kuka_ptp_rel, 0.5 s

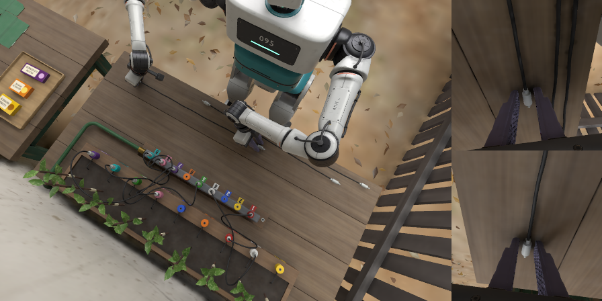R joints 23 81 -44 119 -128 92 -52, 334 -498 16, 0 -42 -91, 100 0 0, 24. L joints 89 12 -113 109 -95 93 8, 334 119 16, 0 42 -91, -100 0 0, 24. Torso joints 334. Base. Camera 632 154 1040, -20 -13 -97, -50 86 -2

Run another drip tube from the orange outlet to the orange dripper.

R: PTP_REL {A1 -0.01, A2 -0.04, A3 -0.01, A4 -0.01, A5 -0.06, A6 0.04, A7 0.04}
R: GRIP(0.4)
L: PTP_REL {A1 -0.01, A2 -0.06, A3 -0.02, A4 -0.08, A5 -0.01, A6 0.02, A7 0.00}
L: GRIP(0.4)
